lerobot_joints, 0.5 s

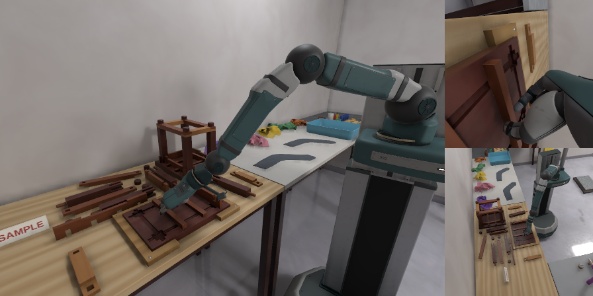R joints 48 66 80 -18 -54, 525 -546 845, -9 -63 -77, 99 -13 -1, 12, tips 15 28 124, 15 66 125, 7 45 63. Torso joints 701. Base. Camera 885 -35 1267, -74 -59 -33, -62 78 0
{"j1.pos": 48.1, "j2.pos": 65.7, "j3.pos": 80.3, "j4.pos": -17.6, "j5.pos": -54.4, "grip.pos": 13, "thumb_x.pos": 15.4, "thumb_y.pos": 28.1, "thumb_z.pos": 124.0, "index_x.pos": 14.8, "index_y.pos": 66.1, "index_z.pos": 125.3, "middle_x.pos": 6.6, "middle_y.pos": 44.7, "middle_z.pos": 63.1, "t1.pos": 700.6, "forward.pos": 0.0, "left.pos": 0.0, "turn_left.pos": 0.0}

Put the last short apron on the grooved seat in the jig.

{"j1.pos": 46.7, "j2.pos": 60.2, "j3.pos": 91.0, "j4.pos": -22.8, "j5.pos": -54.2, "grip.pos": 12, "thumb_x.pos": 15.5, "thumb_y.pos": 27.3, "thumb_z.pos": 124.0, "index_x.pos": 14.6, "index_y.pos": 66.2, "index_z.pos": 125.3, "middle_x.pos": 6.7, "middle_y.pos": 41.6, "middle_z.pos": 71.8, "t1.pos": 700.6, "forward.pos": 0.0, "left.pos": 0.0, "turn_left.pos": 0.0}
